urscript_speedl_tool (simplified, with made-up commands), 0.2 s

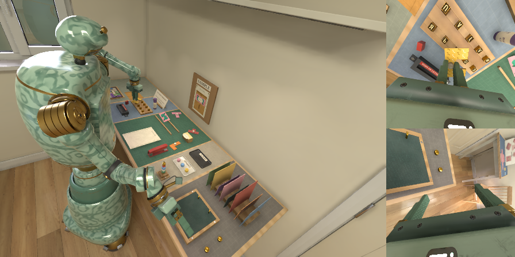R 55 632 281, 64 67 -37, 42 -72 -56, 110. L -346 691 1225, 1 100 -1, 92 -1 -38, 14. Base. Camera 777, 9 59 80, 99 -15 0

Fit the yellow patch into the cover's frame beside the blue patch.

right: speedl(in_tool([0.000, 0.000, 0.000, 0.00, 0.00, 0.00]), a=5)
right: rq_move(0)
left: speedl(in_tool([0.027, -0.270, 0.002, 0.02, 0.02, -0.53]), a=5)
left: rq_move(254)
set_base([0.000, 0.000, 0.00])
